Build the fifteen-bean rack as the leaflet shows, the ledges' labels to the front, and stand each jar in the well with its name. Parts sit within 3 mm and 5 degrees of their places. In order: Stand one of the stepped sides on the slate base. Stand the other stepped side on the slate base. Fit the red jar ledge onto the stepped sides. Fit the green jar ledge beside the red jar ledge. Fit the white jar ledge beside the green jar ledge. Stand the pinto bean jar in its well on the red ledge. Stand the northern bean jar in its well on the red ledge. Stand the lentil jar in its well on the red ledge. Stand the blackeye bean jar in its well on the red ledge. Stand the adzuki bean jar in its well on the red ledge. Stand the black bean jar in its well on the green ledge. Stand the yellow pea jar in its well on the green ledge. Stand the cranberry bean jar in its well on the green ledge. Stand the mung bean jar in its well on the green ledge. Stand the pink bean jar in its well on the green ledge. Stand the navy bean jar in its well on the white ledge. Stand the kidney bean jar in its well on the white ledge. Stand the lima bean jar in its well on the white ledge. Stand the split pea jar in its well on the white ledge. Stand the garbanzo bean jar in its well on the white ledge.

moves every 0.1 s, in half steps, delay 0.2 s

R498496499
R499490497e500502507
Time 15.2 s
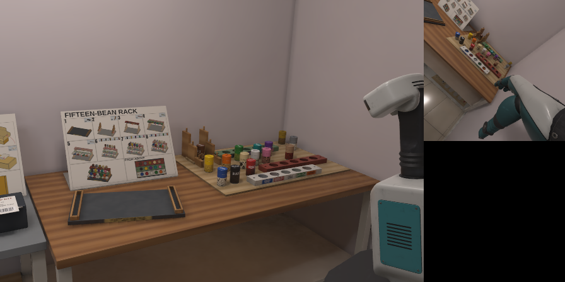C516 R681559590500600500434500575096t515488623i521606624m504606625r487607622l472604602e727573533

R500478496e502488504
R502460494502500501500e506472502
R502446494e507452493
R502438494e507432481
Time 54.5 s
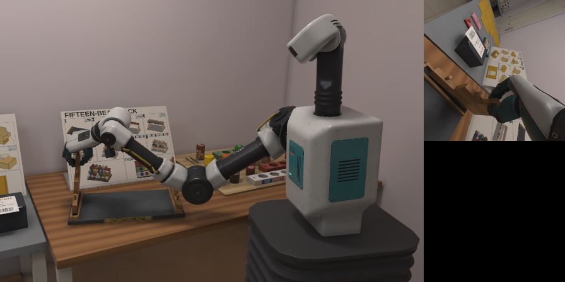C516 R395611563474582551405488471009t515534624i523558626m507558626r490543556l478542551e494618544

R504496500493500500500
R504500500496500500500
R503504498
R502506496
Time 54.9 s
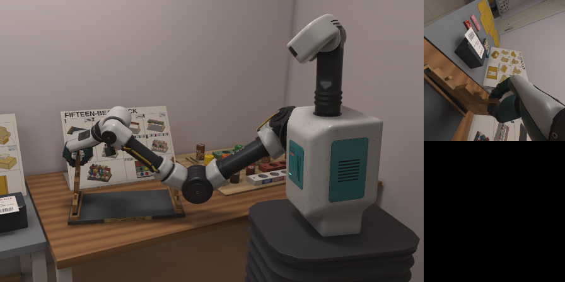C516 R395611563475584548405487472009t515534624i523558626m507558626r490543556l478542551e494618545

R503504498
R507502500
R510498501
R512498500
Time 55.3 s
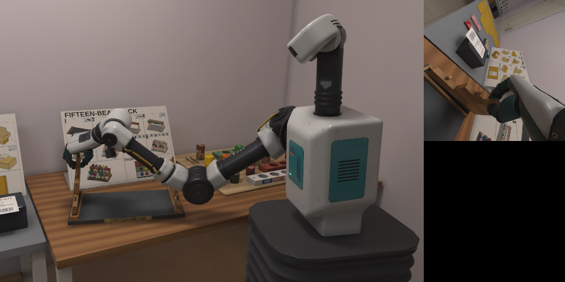C516 R396613563474584548405487472009t515534624i523558626m507558626r490543556l478542551e495619545

hold
R501498497501500497500
R495500496501500494500
R494502494502500492500
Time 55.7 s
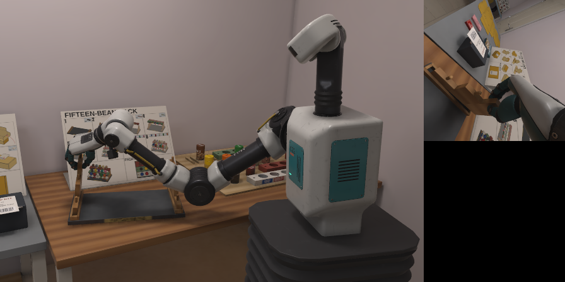C516 R397614563475584548405487472009t515534624i523558626m507558626r490543556l478542551e496619546

R494500494500500493500
R494500494500502493500
R496500493
R499500491500500496500i499489495m499491495
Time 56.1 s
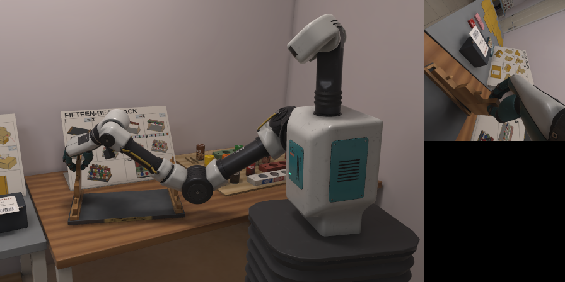C516 R395615563479585548404492472009t515534624i523558626m507558626r490543556l478542551e493617544

R502500492498500497500
R502498492496500498500
R501500494496500498500
R500502500494500499500
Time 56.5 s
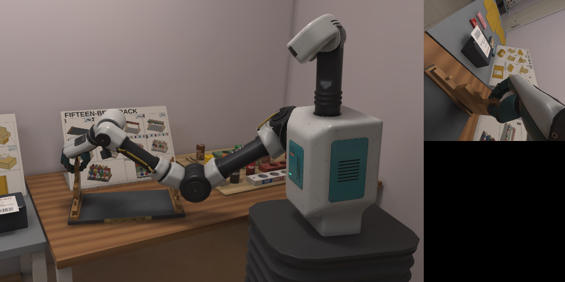C516 R395616562482586548404495473009t515534624i524558625m506557625r490543556l478542551e493615543

R501504502494500499500
R502504503494500499500
R502504503493500497500
R500504504492500498500
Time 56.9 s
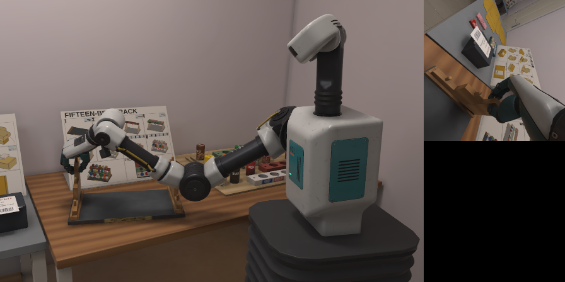C516 R394617562483588545404495473009t515534624i524558625m506557625r490543556l478542551e492615544

R500504504
R501504502496498500500
R501502502496498500500
R501502502
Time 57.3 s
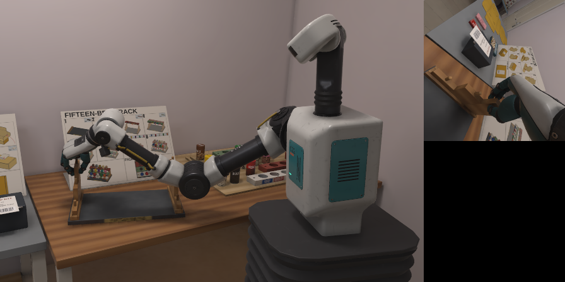C516 R394619563484590541404495473009t515534624i524558625m506558625r490543556l478542551e492615546

R502502503497500499500
R502502503496500498500
R501502502
hold
